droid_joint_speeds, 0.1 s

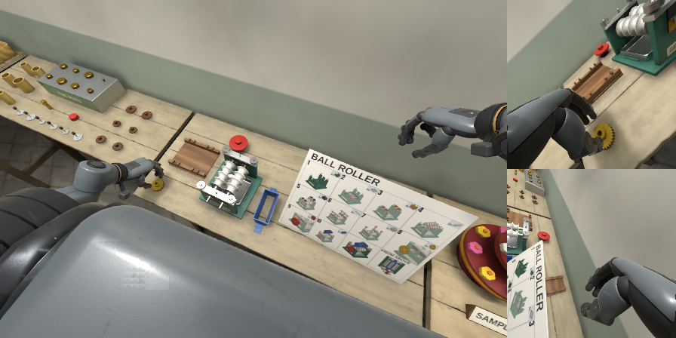R joints 18 64 -14 129 67 -71 9, 522 -215 1149, 0 -1 -100, 78 62 0, 21, tips 17 28 123, 25 66 125, 6 65 125, -13 40 67. L joints -43 69 -11 91 -36 11 91, 302 503 850, 1 2 -100, -99 16 -1, 34, tips 17 -23 123, 26 -73 124, 6 -72 124, -13 -40 66. Torso joints 811. Base. Head 22 60. Camera 112 25 1549, 46 18 -87, 37 -93 0

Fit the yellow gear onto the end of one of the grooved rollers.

[-0.01, 0.00, 0.01, 0.00, 0.00, 0.00, 0.00, 0.78, 0.000, 0.000, 0.000, 0.000, 0.000, 0.000, 0.000, 0.000, 0.000, 0.000, 0.000, 0.000, 0.08, -0.08, -0.08, -0.07, -0.01, -0.02, -0.04, 0.72, 0.008, -0.098, -0.022, -0.007, 0.048, -0.010, 0.000, 0.046, -0.014, 0.000, 0.000, -0.011, 0.001, 0.000, 0.000, 0.00, 0.00, 0.00]
